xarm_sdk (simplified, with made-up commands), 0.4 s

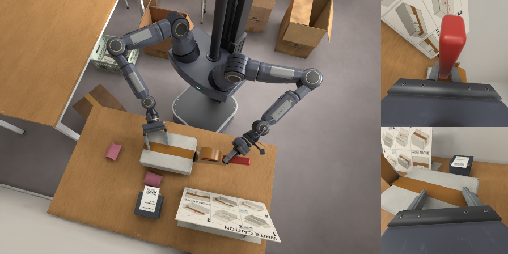R 577 138 118, 53 76 -37, 82 -57 0, 90. L 420 456 184, 96 -8 -27, 22 -39 89, 22. Base. Camera 688 475 1226, -25 -24 -94, -67 74 -1
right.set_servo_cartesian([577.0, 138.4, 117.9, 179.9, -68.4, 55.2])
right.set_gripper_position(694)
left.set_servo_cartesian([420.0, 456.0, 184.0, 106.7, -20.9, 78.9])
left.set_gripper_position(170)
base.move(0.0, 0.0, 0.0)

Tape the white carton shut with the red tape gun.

right.set_servo_cartesian([576.5, 138.2, 111.4, 179.6, -67.9, 55.4])
left.set_servo_cartesian([423.6, 448.5, 167.9, 106.7, -20.7, 78.5])
left.set_gripper_position(0)
